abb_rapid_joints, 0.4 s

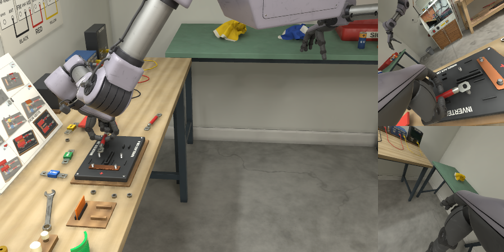R joints -26 60 114 34 -44 31, 408 -474 166, 0 0 -100, 100 0 0, 96, tips 15 -12 123, 26 105 124, 5 106 125, -16 106 122, -40 102 103. L joints -3 36 92 71 -96 -103, 321 390 45, 1 0 -100, 26 97 1, 0, tips 15 -34 109, 22 -55 110, 5 -44 65, -12 -41 58, -27 -39 53. Torso joints 622. Base. Camera -882 643 704, 81 -37 -46, -42 -91 -3
T_ROB_R: MoveAbsJ [-26.1,60.1,114.2,34.5,-43.8,30.9], vmax, fine, tool0;
T_ROB_R: g_MoveTo 96.0;
T_ROB_R: Set_thumb [15.0,-12.0,123.1];
T_ROB_R: Set_index [25.9,105.4,124.4];
T_ROB_R: Set_middle [5.0,106.3,125.3];
T_ROB_R: Set_ring [-16.1,106.2,121.7];
T_ROB_R: Set_little [-39.7,102.0,103.2];
T_ROB_L: MoveAbsJ [-3.5,35.6,91.8,71.3,-96.3,-102.6], vmax, fine, tool0;
T_ROB_L: g_MoveTo 0.1;
T_ROB_L: Set_thumb [15.4,-34.4,108.6];
T_ROB_L: Set_index [21.6,-55.2,110.2];
T_ROB_L: Set_middle [5.0,-43.9,64.7];
T_ROB_L: Set_ring [-11.6,-41.3,57.6];
T_ROB_L: Set_little [-27.4,-38.5,52.6];
Set_torso [621.8];
Set_base [0.0,0.0,0.0];

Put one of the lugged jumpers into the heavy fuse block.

T_ROB_R: MoveAbsJ [-26.1,60.0,114.2,34.5,-43.9,30.8], vmax, fine, tool0;
T_ROB_L: MoveAbsJ [-4.8,34.0,96.5,64.9,-98.3,-106.3], vmax, fine, tool0;
T_ROB_L: g_MoveTo 0.0;
T_ROB_L: Set_thumb [15.9,-38.6,106.9];
T_ROB_L: Set_index [21.6,-51.3,107.8];
T_ROB_L: Set_middle [5.0,-43.9,64.6];
T_ROB_L: Set_ring [-11.4,-40.8,58.0];
T_ROB_L: Set_little [-27.1,-38.1,53.1];
Set_base [-0.1,0.0,0.0];
